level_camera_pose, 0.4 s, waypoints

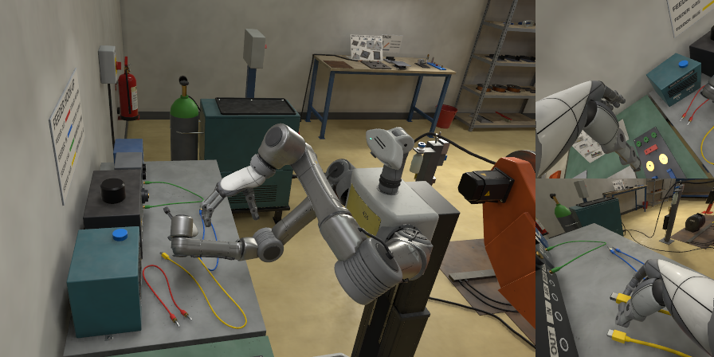R -270 1068 1391, -55 77 31, 64 15 75, 3, tips 17 37 123, 19 64 124, 7 49 67, -11 47 60. L -34 613 901, 0 100 0, 97 0 24, 104, tips 9 10 133, 25 -112 135, 6 -113 135, -11 -113 131. Base. Camera 2019, 5 48 87, 100 -9 0
R433767598445577531564515575003t500500500i500500500m500500500r500500500 L492653475500600500597500524104t500500500i500500500m500500500r500500500 B500500500

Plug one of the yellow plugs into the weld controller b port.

R435743597450580533563507577000t502521491i504480489m500499501
